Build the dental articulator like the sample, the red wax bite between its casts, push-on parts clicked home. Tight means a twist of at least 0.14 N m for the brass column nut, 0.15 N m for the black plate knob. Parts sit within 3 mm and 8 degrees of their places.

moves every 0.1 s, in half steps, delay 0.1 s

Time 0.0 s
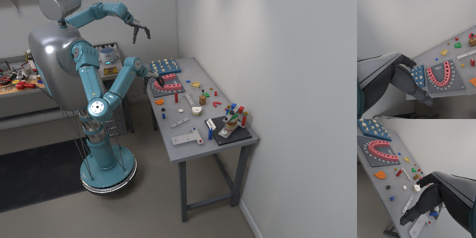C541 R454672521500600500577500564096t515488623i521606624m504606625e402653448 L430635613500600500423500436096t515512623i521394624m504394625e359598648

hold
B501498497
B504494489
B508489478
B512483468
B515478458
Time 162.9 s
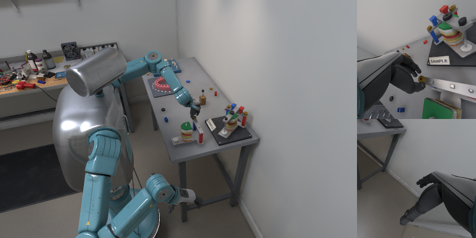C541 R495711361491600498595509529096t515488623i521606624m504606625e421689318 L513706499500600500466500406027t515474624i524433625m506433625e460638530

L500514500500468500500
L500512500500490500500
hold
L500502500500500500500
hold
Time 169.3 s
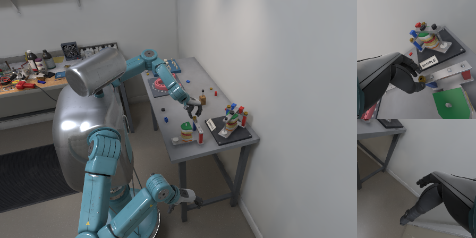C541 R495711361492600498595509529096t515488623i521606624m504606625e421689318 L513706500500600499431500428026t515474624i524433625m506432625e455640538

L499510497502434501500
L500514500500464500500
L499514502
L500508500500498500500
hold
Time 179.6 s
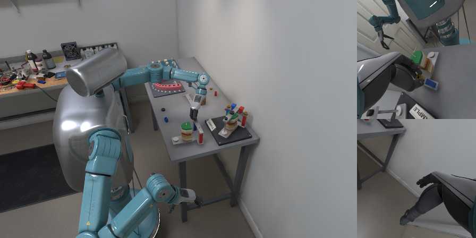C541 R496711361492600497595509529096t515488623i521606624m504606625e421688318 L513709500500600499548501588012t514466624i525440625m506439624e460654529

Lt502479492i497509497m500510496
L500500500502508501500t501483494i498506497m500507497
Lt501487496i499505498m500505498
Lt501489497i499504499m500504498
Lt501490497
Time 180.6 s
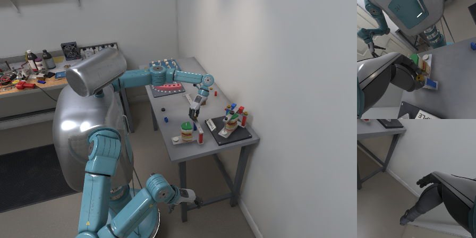C541 R495711361492600498595509529096t515488623i521606624m504606625e421689318 L513709500500600500557500582017t515470624i524437625m506438625e462654525

L500490500500494500500t500502499i500497500m500497500
L500488500500480500500t500505500i500496500m500496500
L500488500500460500500e478488553
L499492502500436500500
L498496504500410500500t500501500
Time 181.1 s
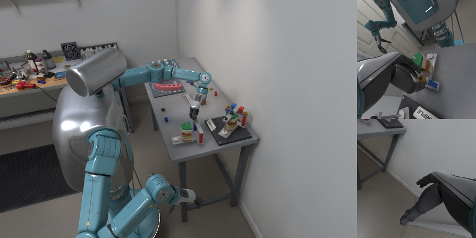C541 R496711361492600498595509529096t515488623i521606624m504606625e421689318 L514706500500600501532499595027t514474624i524433625m506433625e457652535

L497500501500392500500e425490601
L497500501498386499500
L498498499498394499500e436458564
L500498500498410499500i500500501
L500500500498422499500t501500500e472444521
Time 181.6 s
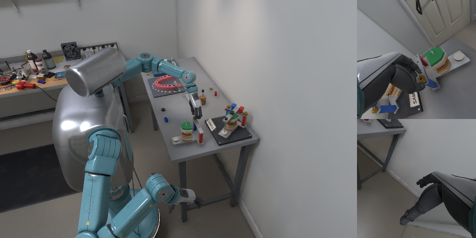C541 R495711361492600498595509529096t515488623i521606624m504606625e421688318 L513706500499600501443499582027t515474624i524432625m506433625e441644554

L498500499498428499500
L499500497498432499500
L499500497500432500500e499480497
L499500497500430500500
L502500501500420500500
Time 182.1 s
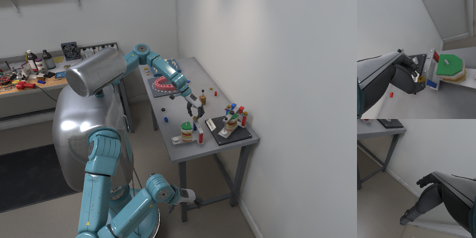C541 R495711361492600498595509529096t515488623i521606624m504606625e421688318 L513707500499600501406499533027t515474624i524432626m506433625e439635555

L503498499498410499500
L503498499499400497500
L503498499501392498500e556502443
L503500499500388500500
L501500498500386500500e565506419
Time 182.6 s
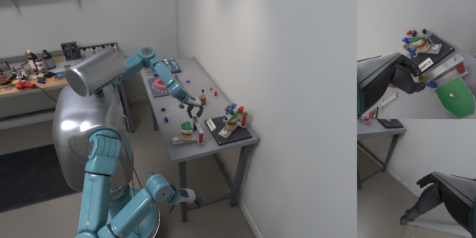C541 R495711361492600498595509529096t515488623i521606624m504606625e421688318 L513706500500600499416500446027t515474624i524432626m506433625e450637544

L501504498502398501500
L501508498502416501500
L498512499499444502500
L498514499500472500500
L500512500
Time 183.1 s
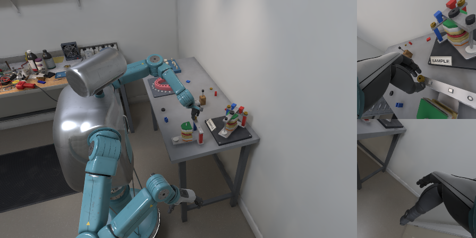C541 R495711361492600498595509529096t515488623i521606624m504606625e421689318 L513708499500600500465500406027t515474624i524432626m506433625e460641530

hold
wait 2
Lt500498500i500504499m500503500
L499500502t500496500i500506499m500504500
Li500505500m500504500
L500500500500502500500t500497500i500503500m500504500
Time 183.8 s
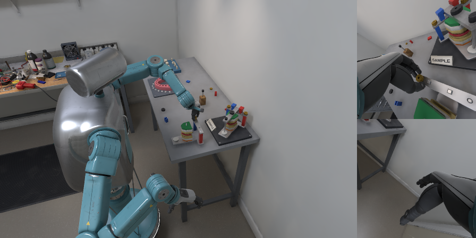C541 R495711361492600498595509529096t515488623i521606624m504606625e421689318 L513709500501600500466500406021t515472624i524437625m506436625e460642530

L500500500499518502500t500497500i500498500
L500500500499540502500t500497500e485486524
L500500500500568500500t500494499i499504499m500503499
L499500502500590500500t501481493i498512497m500510496e455478566
L499500502500602500500t502476490i498515495m500512494
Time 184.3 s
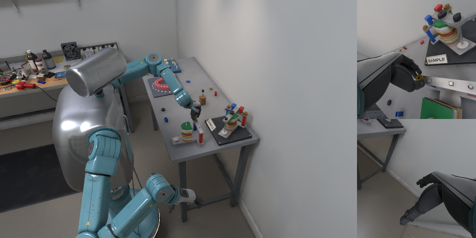C541 R495711361492600498595509529096t515488623i521606624m504606625e421688318 L513709500500600500434500425015t516468624i524438625m506438625e454639539

L499500502498602499500t502475490m500512494
L499500502498602499500t502473489i498515495m499514494e444496561
L500498500500600500500t502472488i497515495m499514494
L500500500500590500500e463486532
L500500500497578501500t502477491i497513496m500511495e479478515
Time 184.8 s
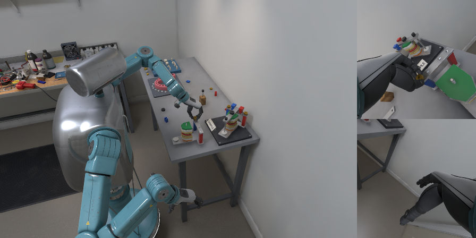C541 R495711361492600498595509529096t515488623i521606624m504606625e421689318 L513709500500600501400500507012t516466624i524440625m506440625e441636553

L497500501497572501500t501482493i498510496m500509496
L500500500500568500500t500487495i498508497m500507497
L500500500501564498500t500491497i498506498m500505498
L500500500500562500500t500493498i499505499m500504499e498560510
L500500500500572500500t500490497m500505498e505590504
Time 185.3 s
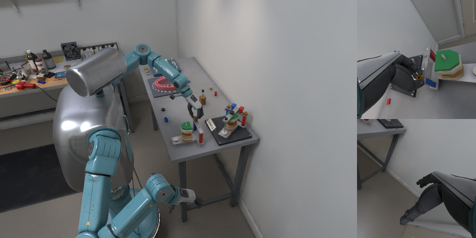C541 R495711361492600498595509529096t515488623i521606624m504606625e421689318 L513709500500600500423500564013t516468624i524439625m506439625e439640555

L500500500500584500500t500489497i499506498e519590486
L499500502500592500500t500488496i499507498m500507497
L500500500500598500500t500487496
L500500500501602498500i498508498
L500500500501604498500t500486496m499507497
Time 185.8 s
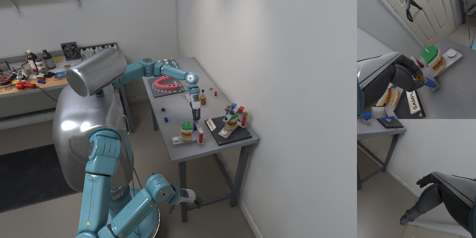C541 R495711361492600498595509529096t515488623i521606624m504606625e421689318 L513709500500600500491500600013t516468624i524439625m507439625e450655545

L500500500500594500500t500487496
L500500500502576501500i499507497e554486408
L502500501503550499500t501488497i499506498m500505498
L502498501503524499500t500489497i499505498
Lt500488496
